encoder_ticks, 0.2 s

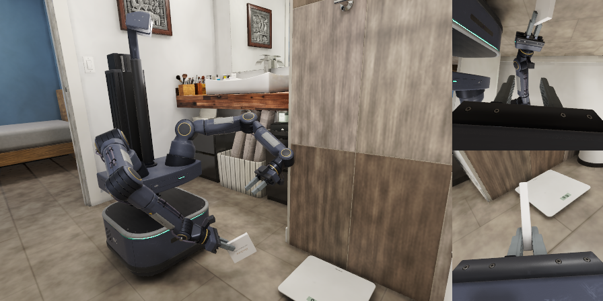R joints 20 97 19 84 -55 -26 -30, 508 56 203, 45 72 -52, 83 -56 -6, 14. L joints 39 72 43 62 -8 81 66, 525 177 425, -27 -82 -50, 95 -31 0, 45. Torso joints 93. Camera 1178 -605 853, -69 68 -24, 71 70 -5
2277,3152,2264,3004,1422,1750,1709,14,2494,2869,2533,2754,1954,2970,2798,45,93

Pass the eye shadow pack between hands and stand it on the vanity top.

2361,3138,2303,3044,1220,1726,1799,11,2494,2869,2533,2754,1953,2970,2798,45,93
